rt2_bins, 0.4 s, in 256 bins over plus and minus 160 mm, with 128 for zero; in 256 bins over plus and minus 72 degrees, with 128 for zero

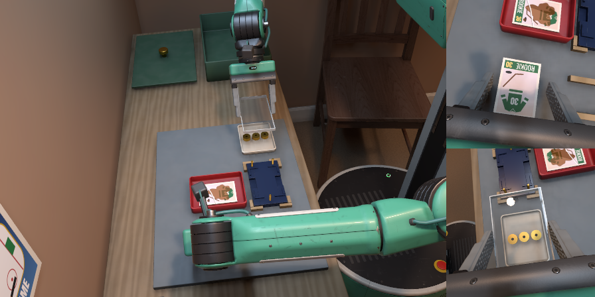R 511 17 911, 4 59 -81, 100 -6 1, 77. L 665 335 856, -3 -58 -81, -100 6 0, 77. Camera 680 830 1603, -7 -71 -70, -99 15 -6

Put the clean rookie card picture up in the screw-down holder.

0 128 128 128 128 128 128 91 128 128 115 128 128 128 86
